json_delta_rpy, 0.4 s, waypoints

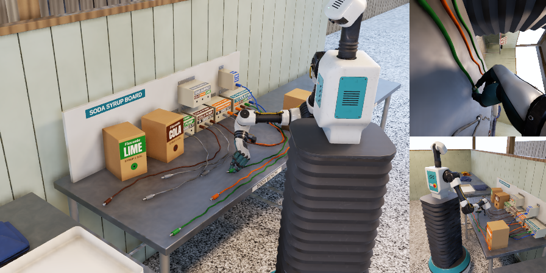R 356 -227 13, 55 38 -74, -54 84 3, 1, tips 14 36 124, 16 60 125, 6 44 68, -9 40 60, -21 40 54. Base. Camera 447 1556 1053, 2 -90 -44, -100 -3 1

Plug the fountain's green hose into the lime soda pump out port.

{"arm": {"position": {"x": 7.7, "y": -0.9, "z": 64.0}, "rotation": {"roll": -0.6, "pitch": 0.0, "yaw": -4.6}, "grip": 0.00, "thumb": {"thumb_x": 2.1, "thumb_y": 14.9, "thumb_z": -4.9}, "index": {"index_x": 2.5, "index_y": -16.7, "index_z": -6.0}, "middle": {"middle_x": 0.0, "middle_y": 0.0, "middle_z": -3.8}, "ring": {"ring_x": 0.0, "ring_y": 0.5, "ring_z": -2.7}, "little": {"little_x": -0.2, "little_y": 0.5, "little_z": -2.7}}, "base": {"forward": 0.0, "left": -0.1, "turn_left": 0.0}}
